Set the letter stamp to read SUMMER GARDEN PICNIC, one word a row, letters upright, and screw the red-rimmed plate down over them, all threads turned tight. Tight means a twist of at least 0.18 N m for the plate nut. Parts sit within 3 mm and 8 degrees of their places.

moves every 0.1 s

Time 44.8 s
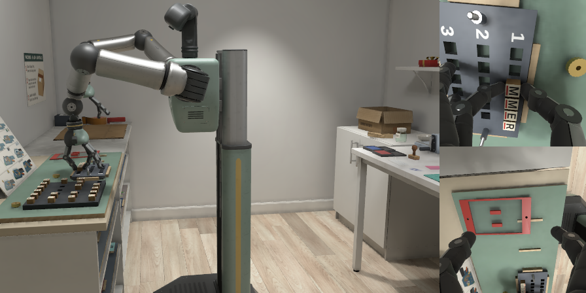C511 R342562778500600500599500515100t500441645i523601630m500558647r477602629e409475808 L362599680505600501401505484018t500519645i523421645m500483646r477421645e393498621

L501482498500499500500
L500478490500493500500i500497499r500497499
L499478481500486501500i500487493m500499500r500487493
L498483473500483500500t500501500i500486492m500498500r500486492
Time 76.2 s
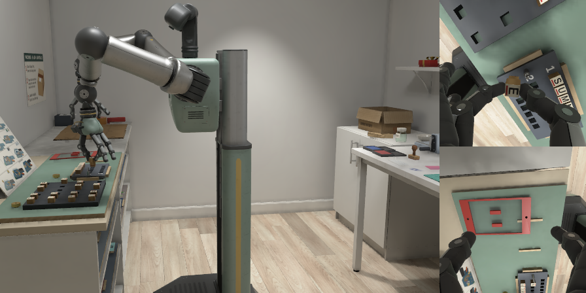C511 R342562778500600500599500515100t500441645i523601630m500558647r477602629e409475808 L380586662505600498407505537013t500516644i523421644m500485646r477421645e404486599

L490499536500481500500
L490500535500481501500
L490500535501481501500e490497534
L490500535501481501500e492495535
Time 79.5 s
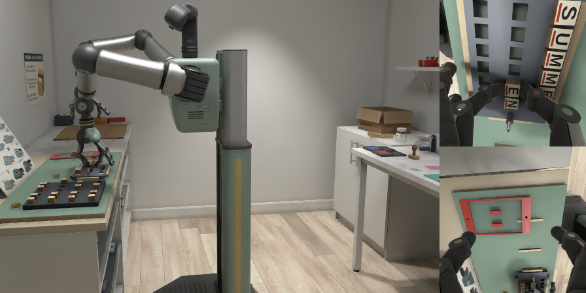C511 R342562778500600500599500515100t500441645i523601630m500558647r477602629e409475808 L370600693507600503402507484014t500516644i523422645m500485646r477422645e392498628

Lm500499500
hold
L501498499t500501500
L501496499m500500499
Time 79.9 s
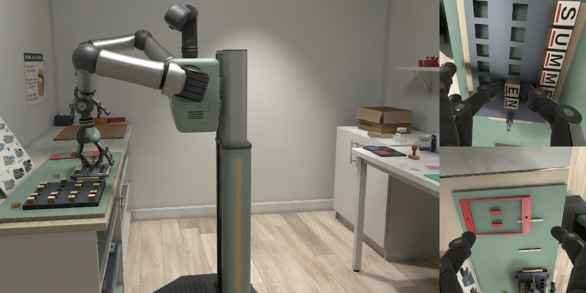C511 R342562778500600500599500515100t500441645i523601630m500558647r477602629e409475808 L370599693507600503402507484018t500518644i523422645m500483646r477422645e392498628

L501489500t500502500m500499500
L502482497m500498500
L506477486
L510477473t500502500i500492496r500492496
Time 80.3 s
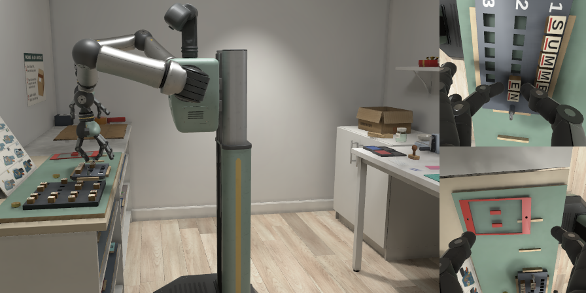C511 R342562778500600500599500515100t500441645i523601630m500558647r477602629e409475808 L372592689506600503401507484021t500519644i523422645m500481646r477422645e393494625

L515484458i500485491r500484491
L517492450t500502500i500484490m500499500e515491455
L518497447i500484490r500487492e518493455
L519499447499500500500i500488492m500499501r500491493
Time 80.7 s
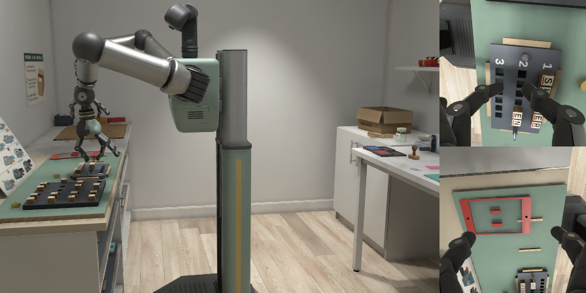C511 R342562778500600500599500515100t500441645i523601630m500558647r477602629e409474808 L378589668506600503402506484023t500521644i523403634m500480646r477405635e400489606

L519500447r500492494
L518499447499500500500i500496497r500494495
L519499447
L519499447r500498498e533500459
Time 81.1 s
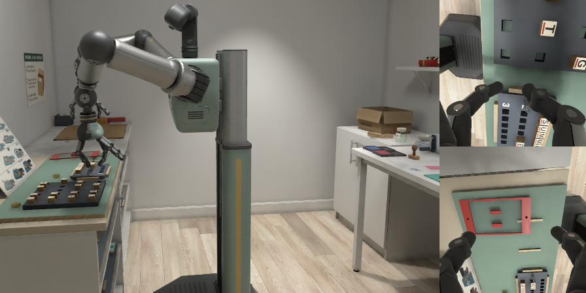C511 R342562778500600500599500515100t500441645i523601630m500558647r477602629e409475808 L386589645506600502401506484024t500521644i523398630m500480647r477399630e412490585

L518499448499500501500e535501462
L518501450e536505464
L517505456e532509470
L513510463e525511478
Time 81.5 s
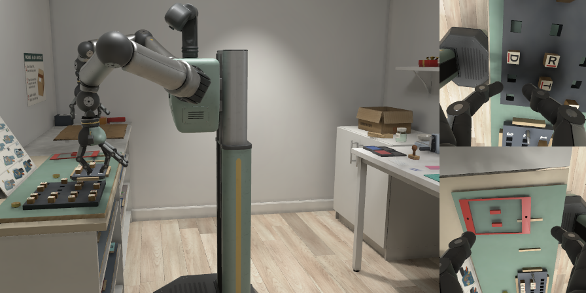C511 R342562778500600500599500515100t500441645i523601630m500558647r477602629e409475808 L393590624504600501401505484024t500521644i523398629m500480647r477398629e427492569

L509517474
L505521486
L503520494
L501515499
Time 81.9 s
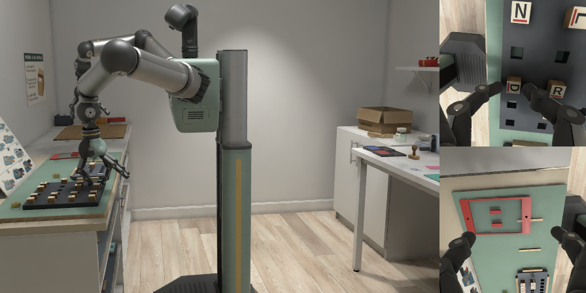C511 R342562778500600500599500515100t500441645i523601630m500558647r477602629e409475808 L394599619505600501401505484024t500521644i523398629m500480647r477398629e431497564

L501508500
hold
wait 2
Lt500499501m500503500
Lt500496501m500506500
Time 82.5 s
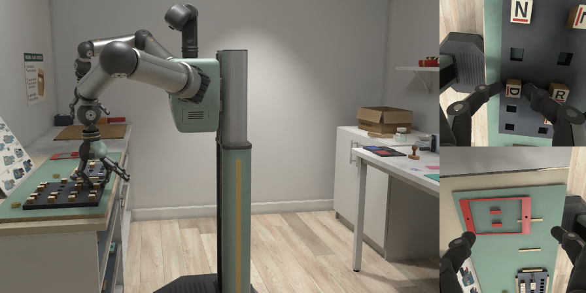C511 R342562778500600500599500515100t500441645i523601630m500558647r477602629e409475808 L395600619505600501401505484024t500521645i523398629m500480647r477398629e431498564

hold
Lt500495500m500506500
Lm500506500
Lt500494497i500501501m500509496r500501501
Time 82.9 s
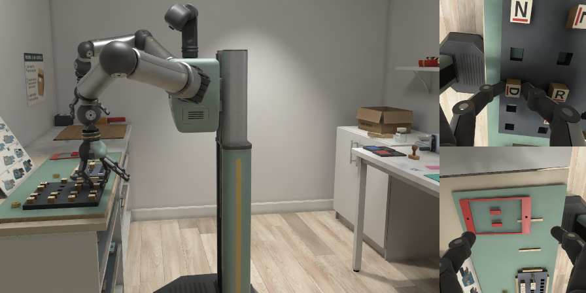C511 R342562778500600500599500515100t500441645i523601630m500558647r477602629e409475808 L395600619505600501401505484016t500518646i523398629m500485648r477398629e431498564

L501500500t500488495i500504503m500518491r500503503
Lt500483493i500506505m500524487r500506505
Lt500484493i500506505r500506505
Lt500484493i500506505m500523489r500506505
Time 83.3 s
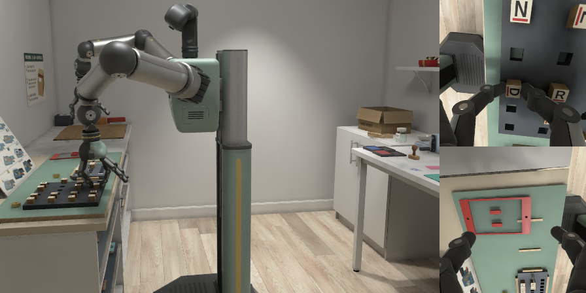C511 R342562778500600500599500515100t500441645i523601630m500558647r477602629e409475808 L394600619505600501401505484013t500517645i523403634m500486646r477403634e431498564

L501498500i500506505r500506505
L501491500i500507505r500507505
L500483501r500507504
L499474506r500507504
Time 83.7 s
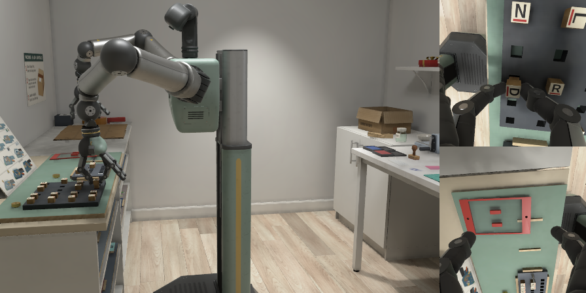C511 R342562778500600500599500515100t500441645i523601630m500558647r477602629e409475808 L394595619505600501401505484013t500517645i523411640m500486646r477411639e432497564

L496470514i500504502r500507504e494481511
L491475529i500504502r500507504e480479522
L485484543i500504502r500507504
L483493549i500505503r500506503
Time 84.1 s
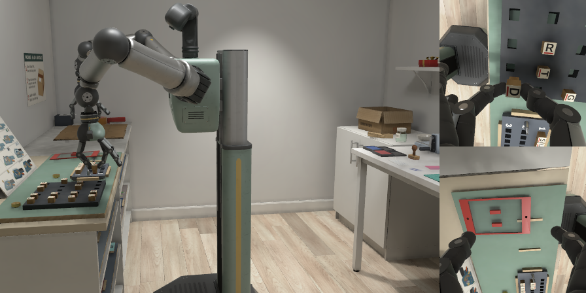C511 R342562778500600500599500515100t500441645i523601630m500558647r477602629e409475808 L389586633505600501401505484013t500517645i523415642m500486646r477419644e424489573

L483498550
L484500550
L484499551e467496544
L484499549
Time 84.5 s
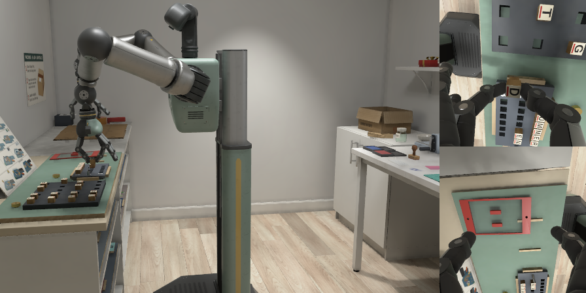C511 R342562778500600500599500515100t500441645i523601630m500558647r477602629e409475808 L382586655505600501401505484013t500517645i523418644m500486646r477421645e409487590

L484500550
L484500549
L484500546
L487502542
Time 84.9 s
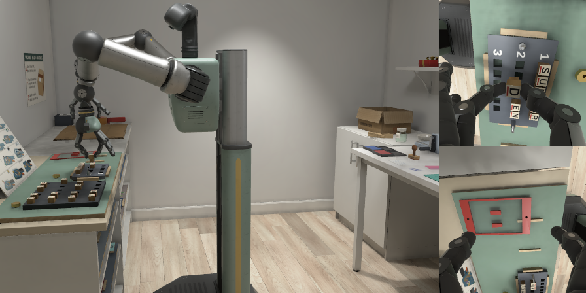C511 R342562778500600500599500515100t500441645i523601630m500558647r477602629e409474808 L375586677506600501401506484013t500517645i523418644m500486646r477422645e399488610

L489506535500500501500e489503536
L492511526
L495516517
L498516508
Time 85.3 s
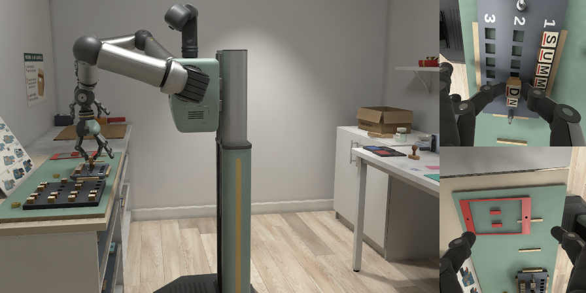C511 R342562778500600500599500515100t500441645i523601630m500558647r477602629e409475808 L372592687505600500401505484013t500517645i523418644m500486646r477422645e395491623

L500513502
L501507499
hold
hold
hold
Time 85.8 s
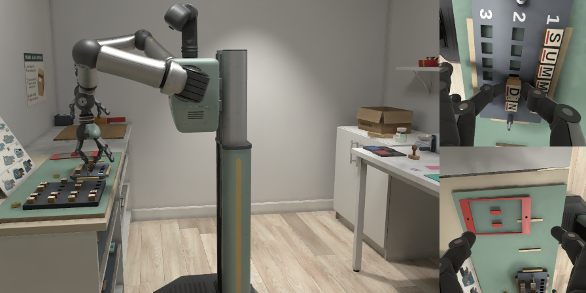C511 R342562778500600500599500515100t500441645i523601630m500558647r477602629e409475808 L371595688505600501401505484013t500517645i523418644m500486646r477422645e394494624

L502500498
L502502498
L502503499
L501502499
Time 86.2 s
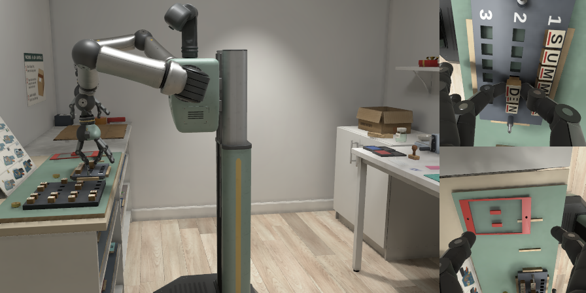C511 R342562778500600500599500515100t500441645i523601630m500558647r477602629e409475808 L372596687505600501401505484013t500517645i523418644m500486646r477422645e394494624

L501502499
L501503499
L501504499
L501504499
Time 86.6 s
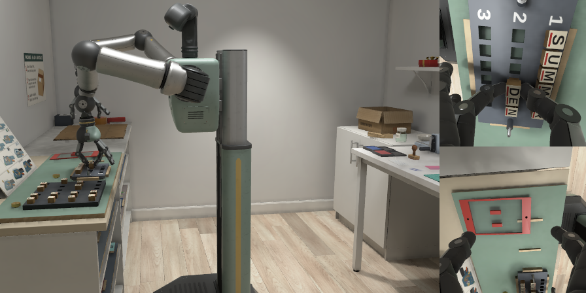C511 R342562778500600500599500515100t500441645i523601630m500558647r477602629e409475808 L372598687505600500401505484013t500517645i523418644m500486646r477422645e393495624

L501504500
L501504500
L502503500
L502502499
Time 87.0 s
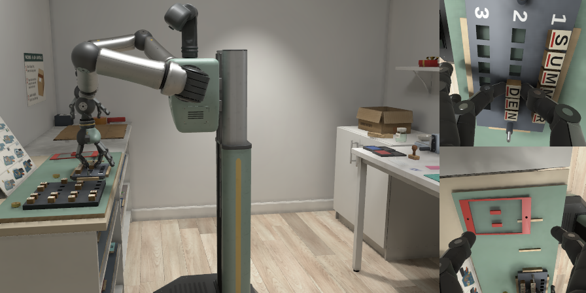C511 R342562778500600500599500515100t500441645i523601630m500558647r477602629e409475808 L372599687505600500401505484013t500517645i523418644m500486646r477422645e393496624

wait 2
Lt500488495m500518492
L501499500t500496499m500506498
Lt500501500m500499500
hold
L501498499t500501500
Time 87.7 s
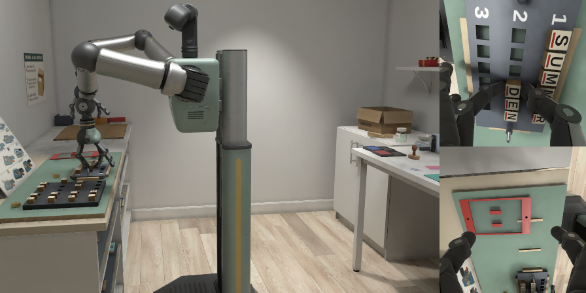C511 R342562778500600500599500515100t500441645i523601630m500558647r477602629e409475808 L372600687505600500401505484017t500518645i523418644m500484647r477422645e393497624

L501496499t500501500m500500499
L501490499t500503500m500498500
L501483498500499500500t500504500m500497500
L502478491500493500500m500497500
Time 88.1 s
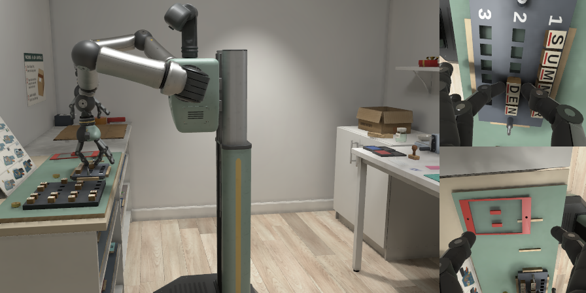C511 R342562778500600500599500515100t500441645i523601630m500558647r477602629e409475808 L372596687505600501402505483021t500521645i523418644m500483647r477422645e394494624

L503479483500486500500t500501500i500491494m500497500r500489494
L504484476500483500500i500488493r500485491
L505490471500482500500i500487492r500484490
L505495470500481500500i500488491r500486490
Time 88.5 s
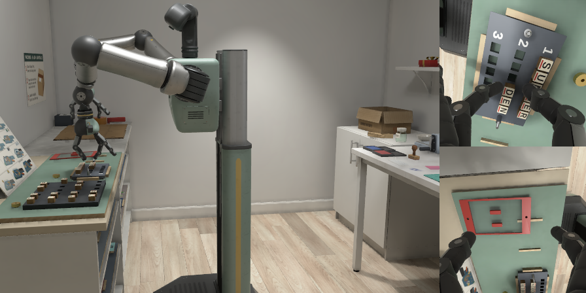C511 R342562778500600500599500515100t500441645i523601630m500558647r477602629e409475808 L373589678504600502408505461025t500522645i523407637m500480647r477409638e397492613

L505498469500481500500i500491492e510500472
L505499469500482500500i500493494r500493494
L505499469500482500500
L505499469500482500500r500497498e513496477
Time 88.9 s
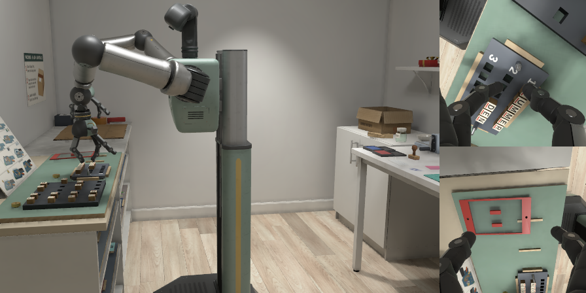C511 R342562778500600500599500515100t500441645i523601630m500558647r477602629e409475808 L374588665504600503423505437025t500522645i523400632m500480647r477399630e402492600

L505500469499482500500e515490478
L505499469499481500500e515496477
L505499469500481500500e515503475
L505499469500482500500e516504475
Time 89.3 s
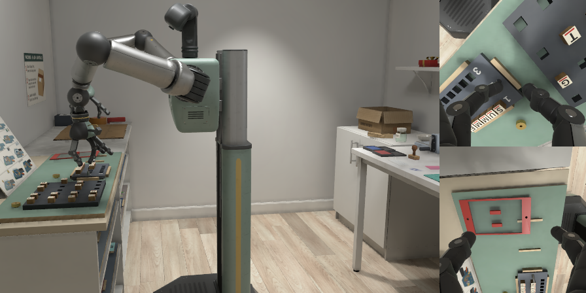C511 R342562778500600500599500515100t500441645i523601630m500558647r477602629e409475808 L376588652503600504443505418025t500522645i523398630m500480647r477397629e408491589

L505500469500482500500e516504477
L505500469500482500500
L505499470500482500500
L505499470500482500500
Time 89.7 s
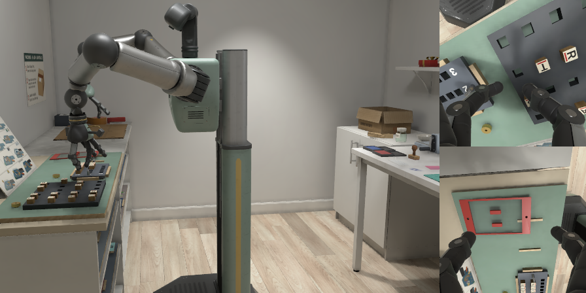C511 R342562778500600500599500515100t500441645i523601630m500558647r477602629e409474808 L377588638502600505468505405025t500522645i523398630m500480647r477397629e416492578

L504499470499482500500
L505501470499481500500
L505503471500482500500
L505506470500482500500
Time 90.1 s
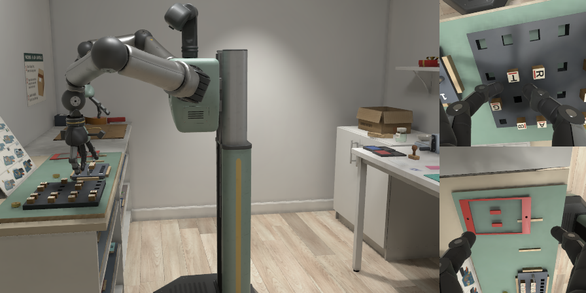C511 R342562778500600500599500515100t500441645i523601630m500558647r477602629e409474808 L379589625501600505495505400025t500522645i523398630m500480647r477397629e425495569

L504510473499483501500e515507487
L503516481499487501500
L503520489500491500500
L502519495
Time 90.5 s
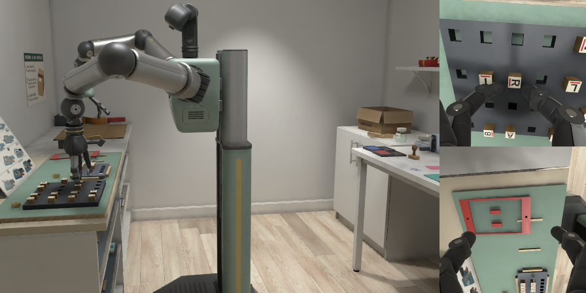C511 R342562778500600500599500515100t500441645i523601630m500558647r477602629e409475808 L380596616499600505515505401025t500522645i523398630m500480647r477397629e430500565

L501514499
L501508500
hold
hold
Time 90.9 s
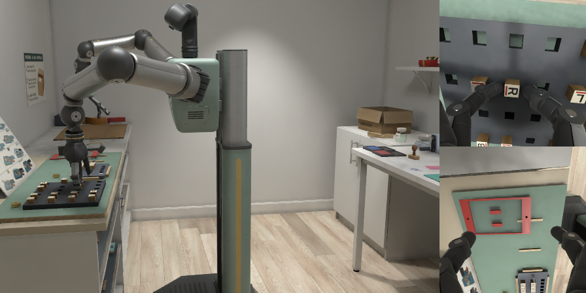C511 R342562778500600500599500515100t500441645i523601630m500558647r477602629e409475808 L380600616499600505516505401025t500522645i523398630m500480647r477397629e429502564

hold
Lt500496500m500503500
L500500501t500495500m500505500
Lt500495500
Lt500495500m500505500
